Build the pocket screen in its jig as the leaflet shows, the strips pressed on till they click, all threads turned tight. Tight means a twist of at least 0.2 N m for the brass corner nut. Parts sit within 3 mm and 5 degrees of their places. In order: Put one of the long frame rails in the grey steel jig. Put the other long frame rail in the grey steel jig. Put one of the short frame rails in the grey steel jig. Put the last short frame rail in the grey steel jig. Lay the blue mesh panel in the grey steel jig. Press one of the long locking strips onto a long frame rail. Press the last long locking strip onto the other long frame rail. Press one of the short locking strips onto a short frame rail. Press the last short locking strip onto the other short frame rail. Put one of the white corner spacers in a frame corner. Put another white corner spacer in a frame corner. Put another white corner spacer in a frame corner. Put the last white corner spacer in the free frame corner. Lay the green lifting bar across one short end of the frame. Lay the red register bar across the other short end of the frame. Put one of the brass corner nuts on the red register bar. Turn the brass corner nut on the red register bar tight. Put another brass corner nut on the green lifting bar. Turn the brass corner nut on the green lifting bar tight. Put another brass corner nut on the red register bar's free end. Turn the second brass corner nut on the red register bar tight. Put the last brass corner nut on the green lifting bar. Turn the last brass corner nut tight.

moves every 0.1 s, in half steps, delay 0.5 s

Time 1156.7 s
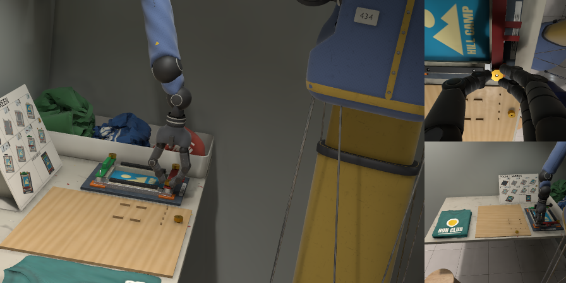C516 R493678748500600500596500472013t500482677i515518678m485517678e452505803

R506496500500598500500
R506496500500598500500
R506496502500598500500
R504496500500598500500
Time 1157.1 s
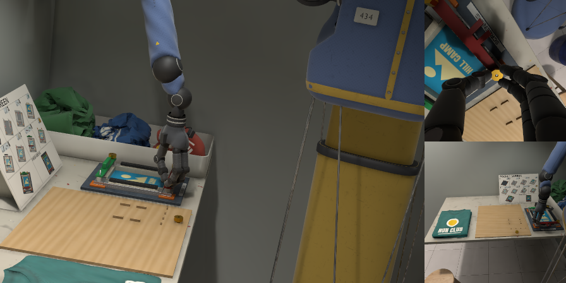C516 R493678748500600500554500416013t500482677i515518678m485517678e452505803

R504496500500598500500
R504496500500600500500
R504496500500600500500
R504496500500598500500t500506498i500495498m500496499e503502508
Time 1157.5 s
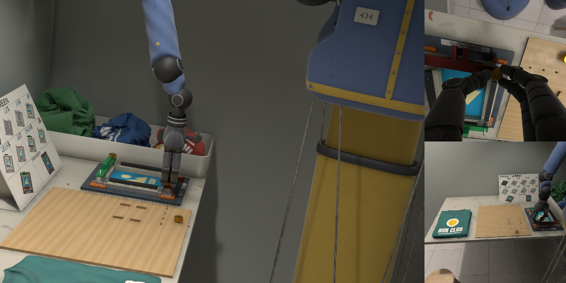C516 R494678748500600500486500401013t500482677i515518678m485517678e452505804

R502496500500598500500t500501500i500499500m500499500
R502496498500592500500t500498500i500501500m500502500
R502496500500560502500t500498500i500503500m500503500
Rt500497500i500504500m500504500
